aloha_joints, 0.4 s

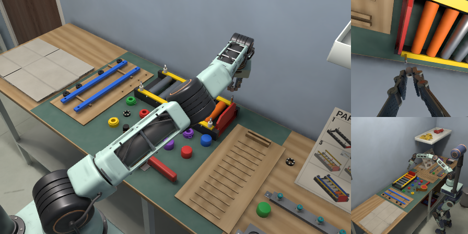R joints 21 67 50 46 -40 57 -19, 813 0 160, 39 17 -91, -48 88 -5, 16. Torso joints 371. Base. Camera -98 -388 924, 57 42 -70, 61 -79 2
[0.367, 1.173, 0.867, 0.795, -0.697, 0.987, -0.331, 0.11, 0.371, 0.000, 0.000, 0.000]

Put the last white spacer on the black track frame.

[0.367, 1.178, 0.867, 0.784, -0.696, 0.992, -0.340, 0.00, 0.371, 0.000, 0.000, 0.000]
